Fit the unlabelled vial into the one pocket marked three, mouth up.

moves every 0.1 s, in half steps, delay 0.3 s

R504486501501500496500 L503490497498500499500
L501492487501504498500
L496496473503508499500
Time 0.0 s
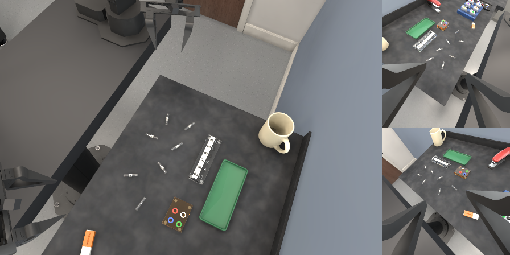C564 R452629272564570532540505408066 L500632369496568427400495500066

L490500451506516500500
L486506428508524501500
L484512405511528500500
L483520387513530499500
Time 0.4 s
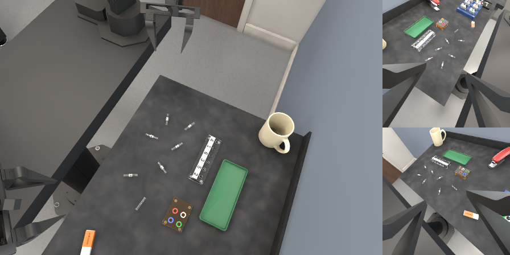C564 R452629272564570532540505408066 L500633368494570428400494502066

L480524373512530498500
L479528369510530496460
L480530367509526495500
L485532367507524494500
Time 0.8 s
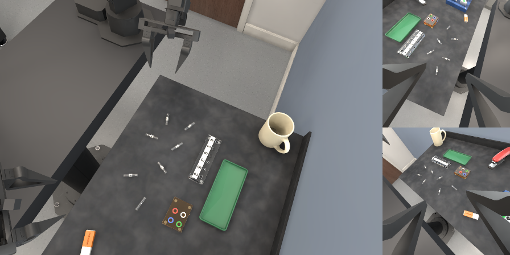C564 R452629272564570532540505409066 L497637354482575436402491517066

L485532367503522493500
L487532366501520492500
L487534366499518491500
L485538365498516488500
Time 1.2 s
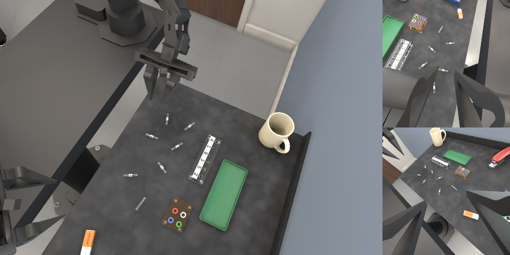C564 R452629272564570532540505409066 L493644334474579445405490531026

L481542370498514488500
L478544373496512488500
L476546376496510490500
L478550379494510489500
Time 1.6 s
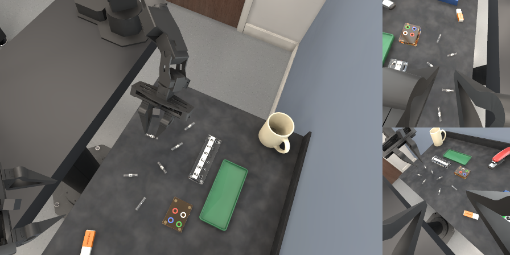C564 R452629272564570532540505409066 L491652314472581449408493540026

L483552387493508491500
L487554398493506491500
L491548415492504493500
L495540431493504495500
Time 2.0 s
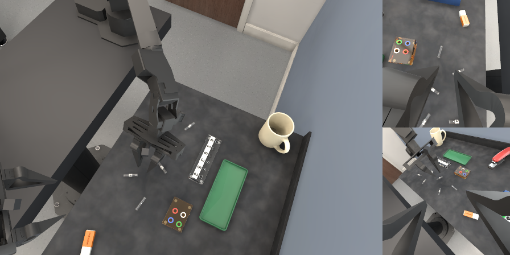C564 R452629272564570532540505409066 L488663296472583452411497545026

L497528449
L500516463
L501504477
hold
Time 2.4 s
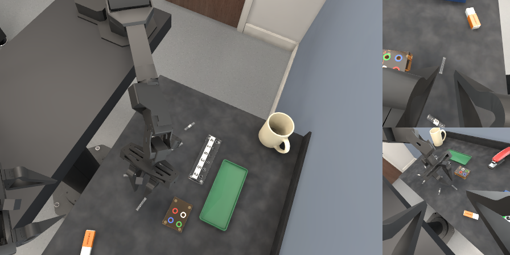C564 R452629272564570532540505409066 L486674284473583452412500548026

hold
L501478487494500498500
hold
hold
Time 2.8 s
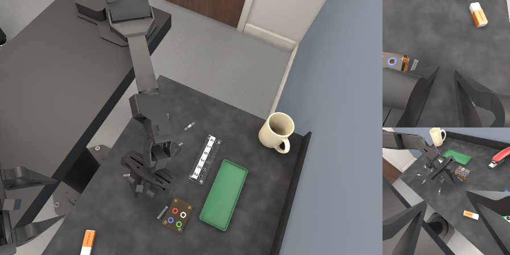C564 R452629272564570532540505409066 L486678282473584452412499548026

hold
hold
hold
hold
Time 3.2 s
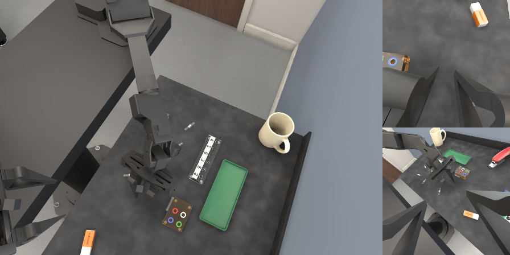C564 R452629272564570532540505409066 L486678282473584452412500548026

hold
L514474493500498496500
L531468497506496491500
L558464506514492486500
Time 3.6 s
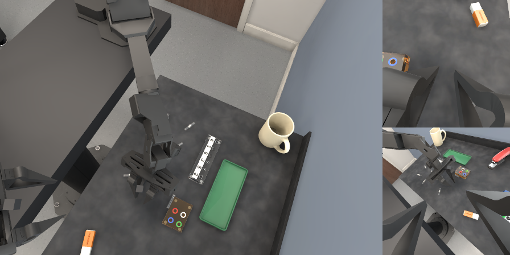C564 R452629272564570532540505409066 L486678282473584452412500548026

L585464515520488482500
L601470517521482480500
L603476518521480480500
L587484515518482481500
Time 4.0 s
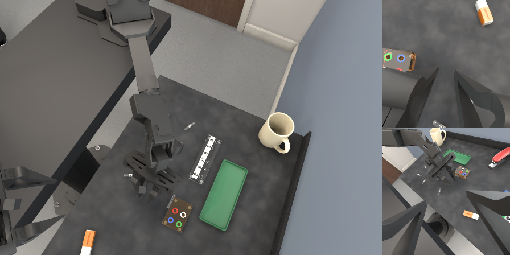C564 R452629272564570532540505409066 L490677282478587457411500546026

L565488511513486484500
L543490506509492489500
L530492501503494493500
hold
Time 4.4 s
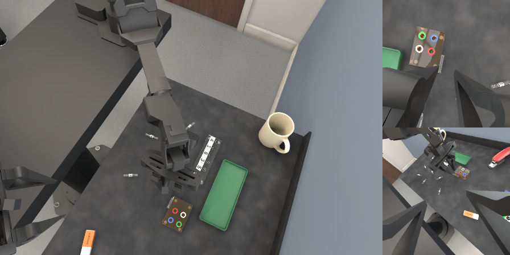C564 R452629272564570532540505409066 L505676286490594468407502536026

L517484496
hold
hold
L501492496497502497493
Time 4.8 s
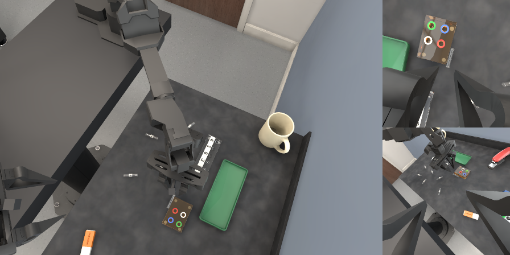C564 R452629272564570532540505409066 L508678288494596472406504534026

L496504499498504499500
L494516500498506499500
L492520499498506499500
L491520496496506499500
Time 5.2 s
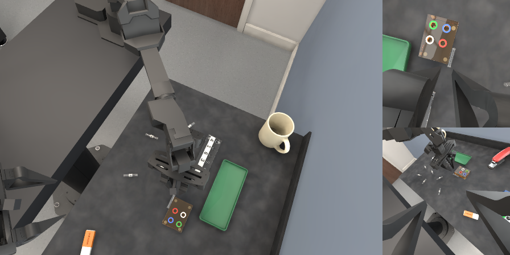C564 R452629272564570532540505409066 L509678288494596472406504534019

L491518494
L493514491
L494510489496500499500
L496504488
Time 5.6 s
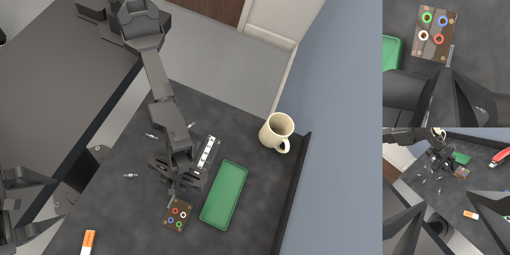C564 R452629272564570532540505409066 L508683288494596472407504536019

L498496488
L498492488
hold
hold
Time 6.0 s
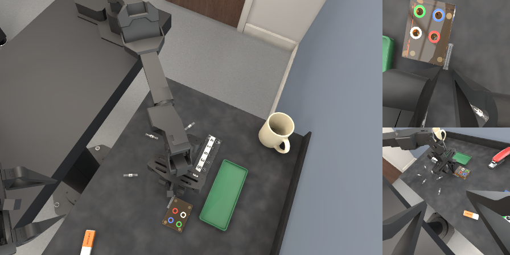C564 R452629272564570532540505409066 L507686288494596472407505537019

L499490487
L499490482496500499488
L498490484
L498490488
L497490492496502499497
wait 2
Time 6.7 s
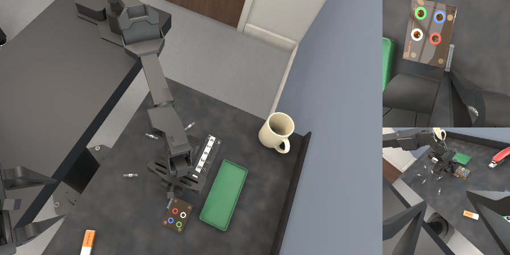C564 R452629272564570532540505409066 L508686287494596472407505536007

L496490494
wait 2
L493488501500500504500
L488486508503500508500
L481484514505500515500
L474482517506502517500
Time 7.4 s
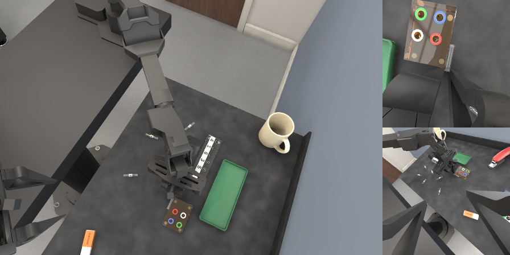C564 R452629272564570532540505409066 L508686287494596472407505537007

L471482514505500519500
L470482511506500517500
L472484506505500515500
L478486502503502510500
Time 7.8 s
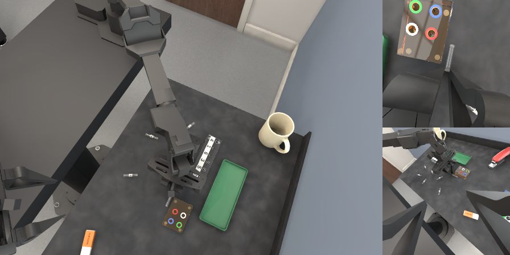C564 R452629272564570532540505409066 L506686289487596474407497536007

L484486496500502506500
hold
hold
hold
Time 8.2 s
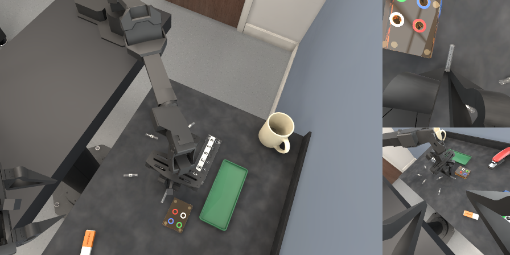C564 R452629272564570532540505409066 L503686291480595478407489535007

L495488491497500501509
hold
L497488492
hold
hold
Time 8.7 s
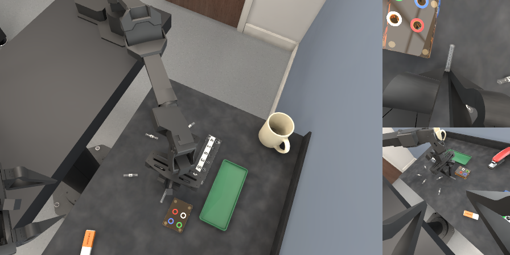C564 R452629272564570532540505409066 L502686291479595478407488536014

hold
L503462486490500498507
L506436481484500498500
L508424475472498500500
L507416471463494500500
L507416466454490503500
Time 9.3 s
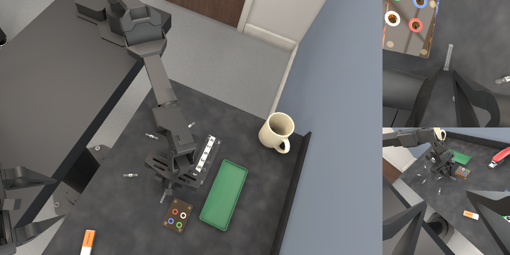C564 R452629272564570532540505409066 L502686291478595478407487535022

L506426468453488505500
L503438471455488504500
L502444475462490502500
hold
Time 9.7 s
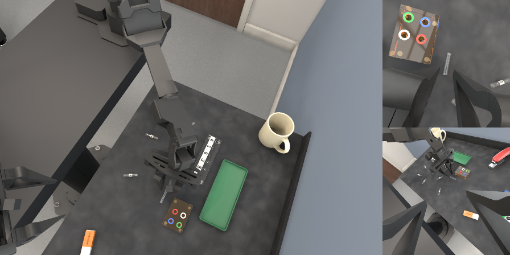C564 R452629272564570532540505409066 L502682288477590464407490535022

hold
L507448488487496499500
L506446490
hold
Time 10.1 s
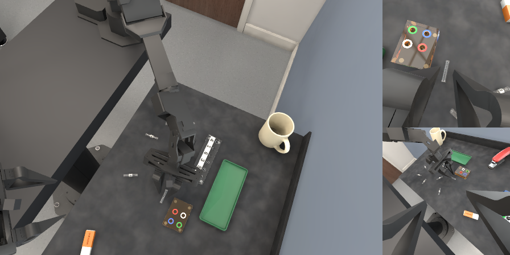C564 R452629272564570532540505409066 L501681286477584450406493532022

hold
L510462491
L513480494492498499500
L512498498494498500500
L513510501
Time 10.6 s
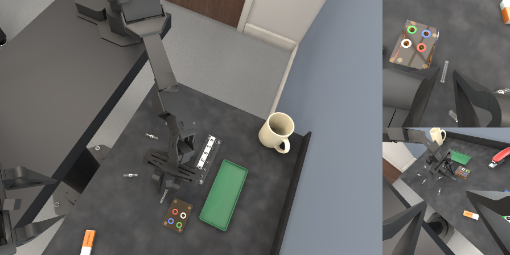C564 R452629272564570532540505409066 L501681286477583450405492532022

L509512499497498501500
L506508496
L504498495497498501500
hold
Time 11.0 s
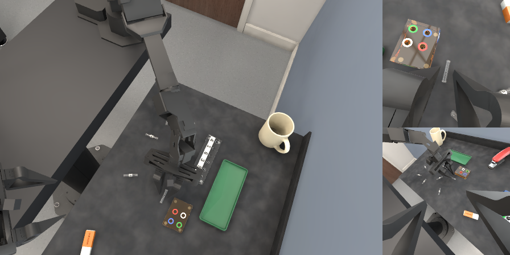C564 R452629272564570532540505409066 L502682286477582448405493532022

hold
hold
L507484494496498499477
hold
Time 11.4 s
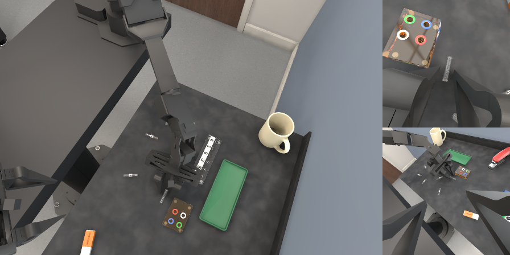C564 R452629272564570532540505409066 L502685286476582449405492531022

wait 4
L506458490493500497500
L508434486489500496500
L507410488
L505388487
L505376487
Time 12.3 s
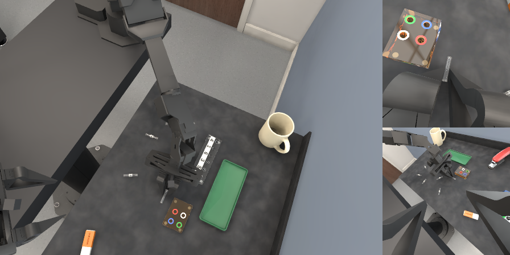C564 R452629272564570532540505409066 L502685286476582449405492531007

L505382487
L505400487
hold
hold
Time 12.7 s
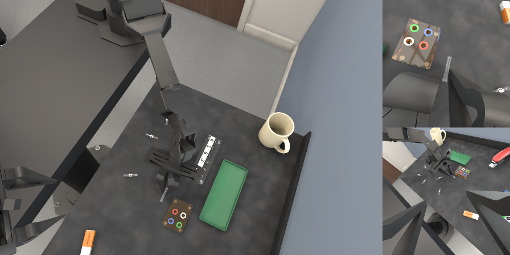C564 R452629272564570532540505409066 L502680287476582449405492531007

hold
L507434488489502489500
L510434491491508484500
L514430493493514474500
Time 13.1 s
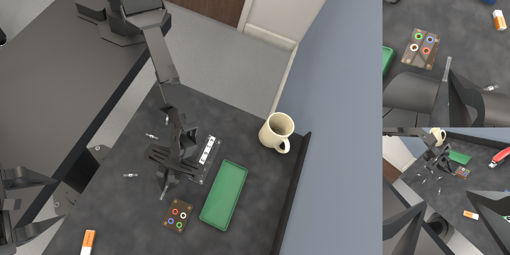C564 R452629272564570532540505409066 L502675287476583449405492531007

L515428495496518468500
L519422497499522461500
L522420500500524457500
L526420504503526454500
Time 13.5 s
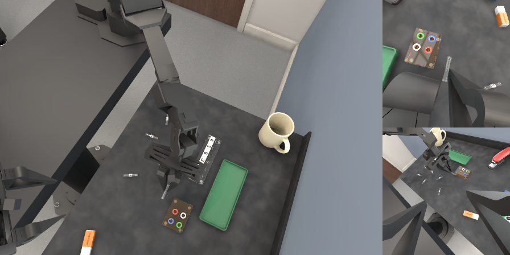C564 R452629272564570532540505409066 L503675288479584451406496534007

L529420507503526454500
L530422510505524455500
L532422511506522453500
L532424511508522454500
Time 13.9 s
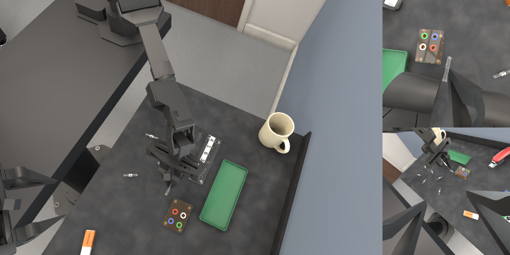C564 R452629272564570532540505409066 L506673290490590458412511545007

L530426510510522454500
L534428512510522454500
L535430514512520453500
L537430515512520453500
